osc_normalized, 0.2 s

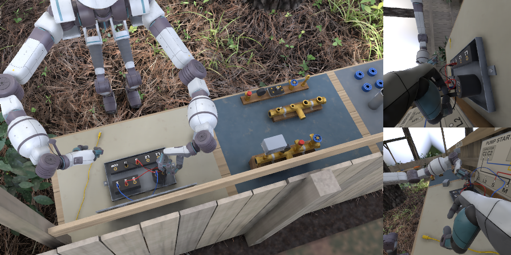R 796 -206 112, -62 28 -74, 41 91 0, 12, tips 24 36 134, 26 81 135, 9 55 92. L 1011 98 114, 60 -57 -56, 65 75 -7, 0, tips 24 -45 133, 28 -69 136, 8 -56 79. Base. Camera 1549 -34 1701, -41 18 -89, 29 96 6

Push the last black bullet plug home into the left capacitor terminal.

[0.000, 0.000, 0.000, 0.000, 0.000, 0.000, 0.80, 0.000, 0.000, 0.000, 0.000, 0.000, 0.000, 0.000, 0.000, 0.000, -0.036, -0.018, 0.000, -0.018, -0.021, 0.004, 1.00, 0.000, 0.000, 0.000, 0.000, 0.000, 0.000, 0.000, 0.000, 0.000, 0.000, 0.000, 0.000]
